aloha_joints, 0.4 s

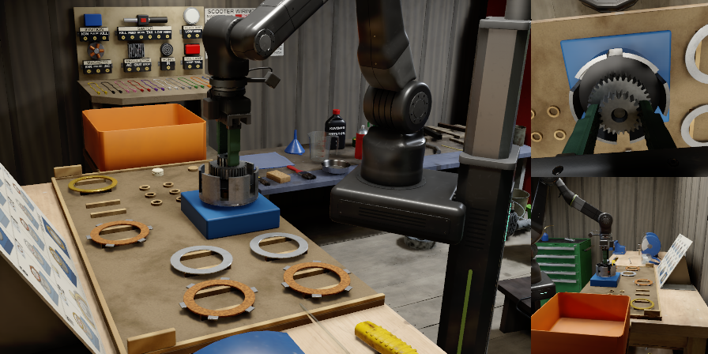R joints -68 29 92 0 58 18, 288 393 1025, 0 0 -100, -77 63 0, 42. Torso joints 500. Base. Camera -251 1359 1357, 41 -86 -32, -90 -43 2
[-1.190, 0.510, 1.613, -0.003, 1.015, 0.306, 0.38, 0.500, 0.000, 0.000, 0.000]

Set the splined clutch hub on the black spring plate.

[-1.191, 0.524, 1.625, -0.004, 0.987, 0.307, 0.33, 0.500, 0.000, 0.000, 0.000]
